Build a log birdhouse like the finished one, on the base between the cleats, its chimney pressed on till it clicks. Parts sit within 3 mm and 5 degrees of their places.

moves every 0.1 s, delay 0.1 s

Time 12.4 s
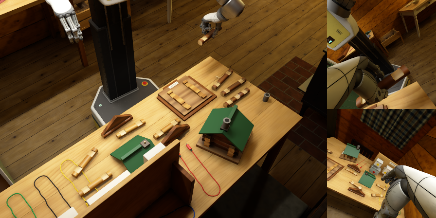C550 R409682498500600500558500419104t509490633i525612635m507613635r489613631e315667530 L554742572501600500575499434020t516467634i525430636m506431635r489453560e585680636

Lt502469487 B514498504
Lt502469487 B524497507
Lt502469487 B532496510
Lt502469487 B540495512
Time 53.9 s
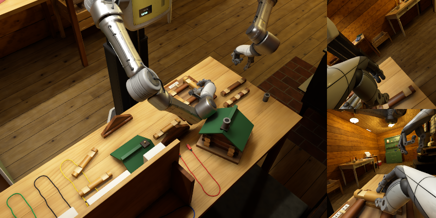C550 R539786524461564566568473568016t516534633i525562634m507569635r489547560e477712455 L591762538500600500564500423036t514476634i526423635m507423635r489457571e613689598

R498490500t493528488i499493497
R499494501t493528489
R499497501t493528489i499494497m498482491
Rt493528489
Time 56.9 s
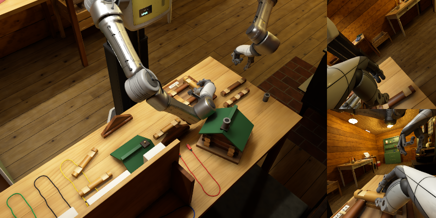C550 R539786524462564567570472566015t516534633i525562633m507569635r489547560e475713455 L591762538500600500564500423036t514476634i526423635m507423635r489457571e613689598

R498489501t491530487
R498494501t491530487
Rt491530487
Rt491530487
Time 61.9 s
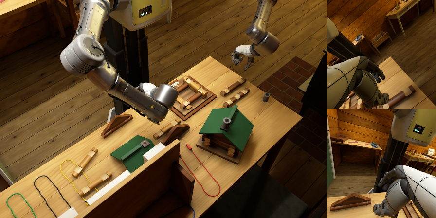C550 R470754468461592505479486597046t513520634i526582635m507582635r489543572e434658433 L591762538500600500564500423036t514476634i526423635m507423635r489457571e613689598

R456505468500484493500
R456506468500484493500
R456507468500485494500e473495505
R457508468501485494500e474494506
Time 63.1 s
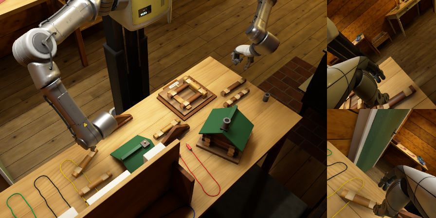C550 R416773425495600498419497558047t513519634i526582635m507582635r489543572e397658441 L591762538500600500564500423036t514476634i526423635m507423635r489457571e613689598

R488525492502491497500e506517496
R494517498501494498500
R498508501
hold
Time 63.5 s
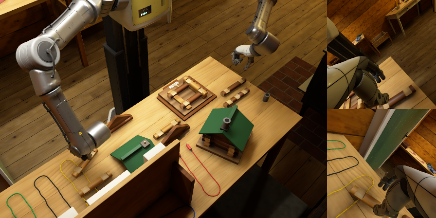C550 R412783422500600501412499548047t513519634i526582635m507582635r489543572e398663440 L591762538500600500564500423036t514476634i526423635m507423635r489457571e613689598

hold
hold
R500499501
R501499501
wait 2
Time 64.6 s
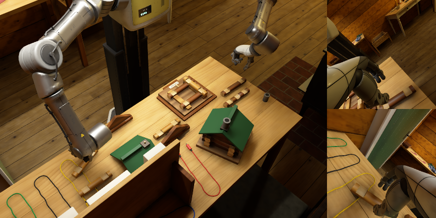C550 R413788422500600501412499547047t513519634i526582635m507582635r489543572e400667439 L591762538500600500564500423036t514476634i526423635m507423635r489457571e613689598

R500519502t500502500i500497500m500498500r500500499
R500514502t500506499i500496499m500496499
R500506502t500498500i501500500m500499500r500500501
Ri500501500
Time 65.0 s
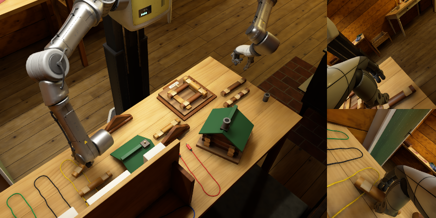C550 R413796422500600501412499547037t514525634i526578635m507578635r489543570e404673438 L591762538500600500564500423036t514476634i526423635m507423635r489457571e613689598

R500499501m500501501
R500499501t500500501i500499500m500499500
Rt501504500i500495500m500496500
Rt501508500i500491500m500492500
Rt502510500i500489500m500490500
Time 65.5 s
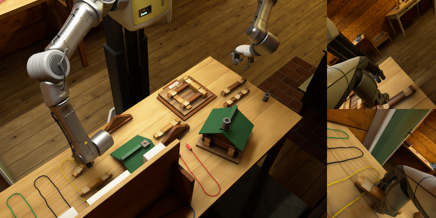C550 R413797422500600500412500547036t514525634i526577635m507577635r489543571e404674438 L591762538500600500564500423036t514476634i526423635m507423635r489457571e613689598

Rt500502500i500498500m500499500
Rt501510497i499496498m500497498r500500499
Rt502524492i498491497m499491496r500500497
Rt504534485i497483494m499484493
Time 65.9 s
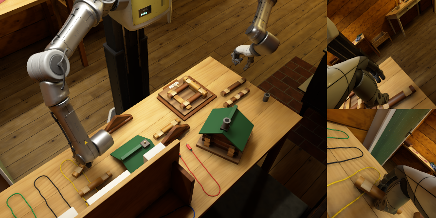C550 R413797422500600500412500547024t515531634i526570635m507571635r489543571e404674438 L591762538500600500564500423036t514476634i526423635m507423635r489457571e613689598

Rt503532486r500500497
Rt503532487i498481494m499483493r500500497
Rt503531487r500500497
Rt503531487r500500497
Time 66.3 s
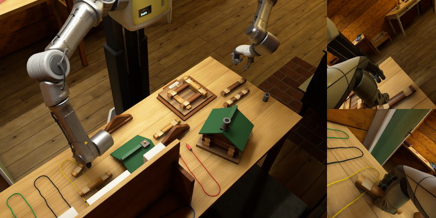C550 R413797422500600500412500547020t516534633i525570635m506570635r489543567e404674438 L591762538500600500564500423036t514476634i526423635m507423635r489457571e613689598

Rt503532486m500484493r500501497
R500497501t503532486r500501497
R500489501t503532486r500501497
R501479502500499500500t503532486
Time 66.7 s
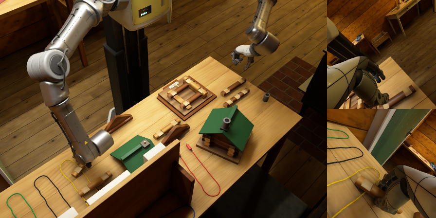C550 R413797422500600500412500547020t516534633i526570635m507570635r489544563e404674438 L591762538500600500564500423036t514476634i526423635m507423635r489457571e613689598

R507469507500495500500t503532486r500501498
R515462514500491500500t502532486
R524463522500488500500t502532486r500502499
R532469528500487500500t502532486e510481498
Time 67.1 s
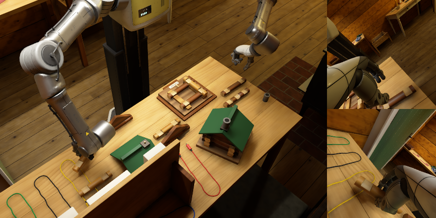C550 R415787424500600500409500542020t516534633i526569635m507570635r489545561e400664439 L591762538500600500564500423036t514476634i526423635m507423635r489457571e613689598

R537476531500488501500t502532486e521486494
R538481533500488501500t502532486
R539484534501487500500t502532486
R539486534501487500500t502532486
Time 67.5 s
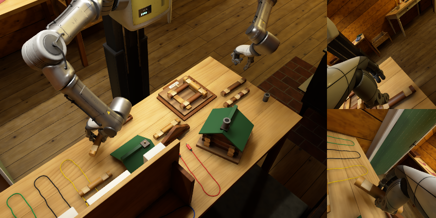C550 R431774437500600499402500522020t516534633i526569635m507570635r489547560e406657437 L591762538500600500564500423036t514476634i526423635m507423635r489457571e613689598

R539489535500488500500t502532486
R540490535500488500500t502532486
R539492535501488501500t502532486e550506494
R540493535501488500500t502532486e553505496
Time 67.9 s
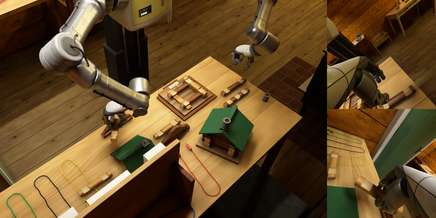C550 R448768452500600499400500502020t516534633i526569635m507570635r489547560e421658434 L591762538500600500564500423036t514476634i526423635m507423635r489457571e613689598

R540494535500487500500t502532486
R540495535500487500500t502532486
R540497535501488500500t502532486
R540497535501488500500t502532486
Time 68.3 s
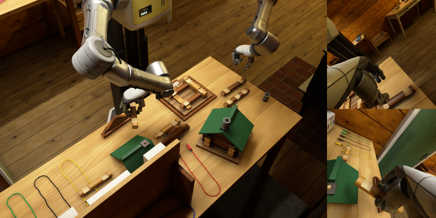C550 R466766467499600499402499483020t516534633i526569635m507570635r489547560e445662434 L591762538500600500564500423036t514476634i526423635m507423635r489457571e613689598

R539499535500487500500t502532486
R539501535500487499500t502532486e556511518
R539502535501488499500t502532486e554509523
R540503534501488500500t502532486
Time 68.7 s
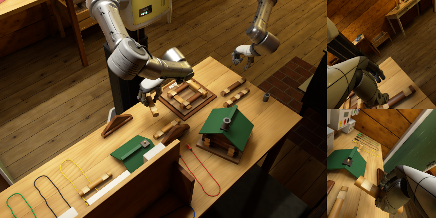C550 R484766483499600499407499464020t516534633i526569635m507570635r489547560e471667440 L591762538500600500564500423036t514476634i526423635m507423635r489457571e613689598

R539505534500487500500t502532486
R538507534500487499500t502532486
R537511533500488499500t502532486
R535516531500488499500t502532486
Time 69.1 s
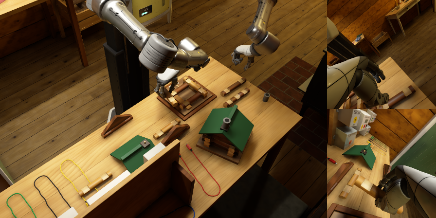C550 R500768496498600499414498449020t516534633i526569635m507570635r489547560e493672454 L591762538500600500564500423036t514476634i526423635m507423635r489457571e613689598

R529523526500488499500t501532486
R521527519500489499500t501532486
R510525509501494499500t501532487
R501518502t501532487
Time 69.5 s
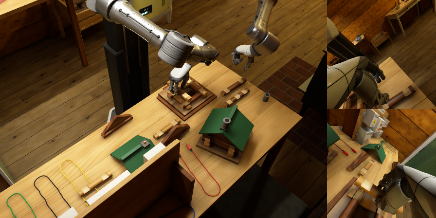C550 R515778510498600499426498433020t516534633i526569635m507570635r489547560e506681468 L591762538500600500564500423036t514476634i526423635m507423635r489457571e613689598

R497509499t501532486
R498502499500500499500t501532486
Rt501532486
Rt501532486
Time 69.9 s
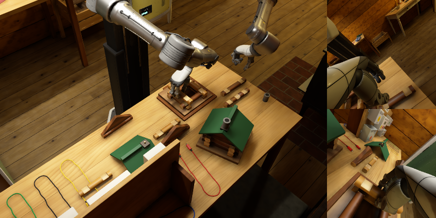C550 R516783510499600499427499432020t516534633i526569635m507570635r489547560e507685469 L591762538500600500564500423036t514476634i526423635m507423635r489457571e613689598

Rt501532486
Rt501532486
R497500499t501532486
Rt501532486i497482493
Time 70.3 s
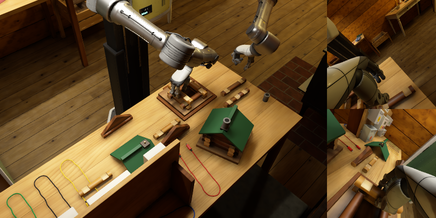C550 R516783510499600499427499432020t516534633i526569635m507570635r489547560e507684469 L591762538500600500564500423036t514476634i526423635m507423635r489457571e613689598

Rt501532486
Rt501532486
Rt501532486
Rt501532487
R498500500t501532487
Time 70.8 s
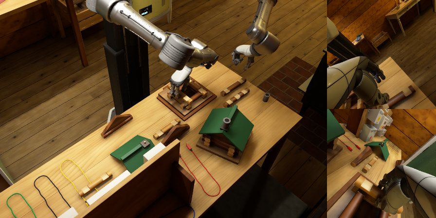C550 R516783510499600499427499432020t516533633i526569635m507570635r489547560e507685469 L591762538500600500564500423036t514476634i526423635m507423635r489457571e613689598

R497503500500501499500t501532487
R497505501t501532486
R497505501t501532486
R498504500500501500500t501532487
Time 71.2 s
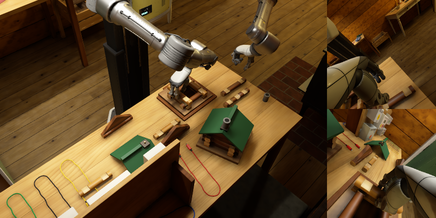C550 R515785510500600499426499432020t516533634i526569635m507570635r489547560e506686469 L591762538500600500564500423036t514476634i526423635m507423635r489457571e613689598

R499504500t501532487
R498505500t501532487
R498505500t501532487
R499504500t501532487
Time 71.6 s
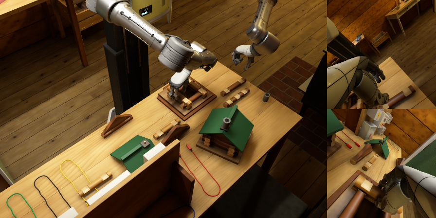C550 R515787510499600499426499433020t516533634i526569635m507570635r489547560e506687470 L591762538500600500564500423036t514476634i526423635m507423635r489457571e613689598

R499503500t501532487
R499502500t501532487
R498502500t500523492i498488496m500489496
Rt500507498i499496499m500497499
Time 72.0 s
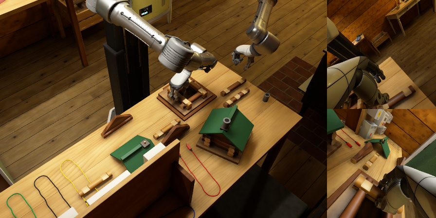C550 R515789510500600499426499433020t516533634i526569635m507569635r489547560e506689470 L591762538500600500564500423036t514476634i526423635m507423635r489457571e613689598

Rt500499500i500501500m500501500
hold
Ri500501500m500501500
Rt500500499i500501500m500501500
Rt500498500i500503500m500503500
Rt499493500i500507500m500507500r500498504
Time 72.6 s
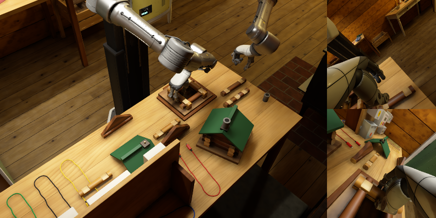C550 R515789510500600499426499433025t515531634i526571635m507572635r489547560e506689470 L591762538500600500564500423036t514476634i526423635m507423635r489457571e613689598

Rt499493500r500497507
Rt499495500i499503500m500503500r500497507
Rt500499500r500499506
Rr500500504
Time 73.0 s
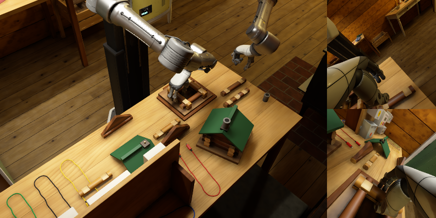C550 R515789510500600499426499433038t514524634i526578635m507578635r489544566e506689470 L591762538500600500564500423036t514476634i526423635m507423635r489457571e613689598

Rr500500503
R499499500r500500502
hold
R499497500 L500498501
R499489500 L506494503500498500500
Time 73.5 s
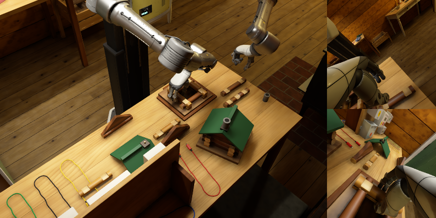C550 R515789510500600499426499433037t514524634i525577635m507577635r489543571e506689470 L591762538500600500564500423036t514476634i526423635m507423635r489457571e613689598

R499478500500498500500t500499500i500501500 L515489506500495500500
R500464498499493500500 L526484511500491500500
R503455495500489500500m500501500 L535480514500488499500
R508452489500485500500i500501500 L540478516500488499500
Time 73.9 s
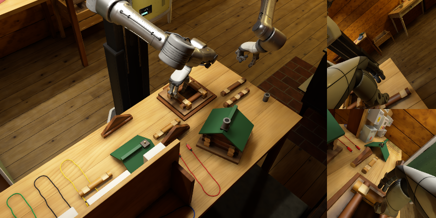C550 R515782510500600499428499431037t514524634i525577635m507577635r489544571e507681469 L596759540499600500568500427036t514476634i526423635m507423635r489457571e614686603

R513453482500482500500t500498500i500502500m500502500 L543478517500487500500
R520457476500481500500 L544479516500487500500
R525462474500481500500m500502500 L544481517501487499500e501488509
R531467474500481500500i500501500 L545482517501487499500e501487504
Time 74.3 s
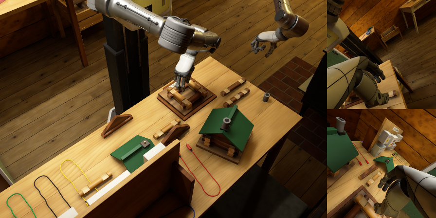C550 R521762504500600500446500416040t514523634i525579635m507579635r489544571e505661465 L615750547499600499581500442036t514476634i526423635m507423635r489457571e615679611

R536472475500482500500t500498500i500501500m500502500 L544483517500487499500e501485501
R541477479499482499500i500501500 L543485517500487499500e501489496
R545483484499481499500i500502500 L541488517500488499500
R549491492500481499500 L532494513500490499500
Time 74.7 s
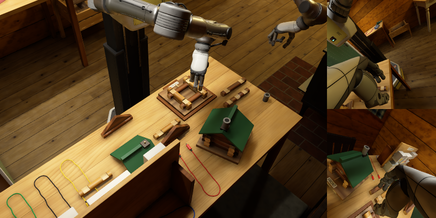C550 R538747492500600500476500403044t514521634i525580635m507581635r489544571e502648464 L638742556499600500592501462036t514476634i526423635m507423635r489457571e615673613

R551499500500481499500t500498500m500501500 L521500509501493499500
R549507509500481499500i500501500 L509502504
R545515517500481499500
R541522524500481498500
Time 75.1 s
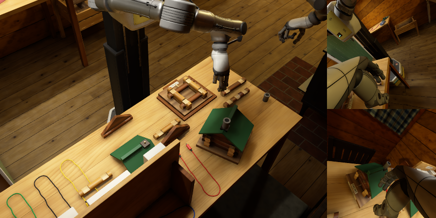C550 R560746491499600500505500400047t513519634i525582635m507582635r489544571e507647469 L649741560499600500596501472036t514476634i526423635m507423635r489457571e615673611

R536527528500481498500
R530533530500481498500
R525538530500481498500
R519542527501481499500
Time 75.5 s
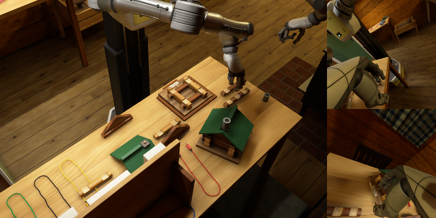C550 R576756500499600500529500404048t513519634i525583635m507582635r489544571e516657480 L648741560500600500596500472036t514476634i526423635m507423635r489457571e615673612

R514544523501482499500
R508541516501485498500
R502536510501488499500
R499525506501491499500
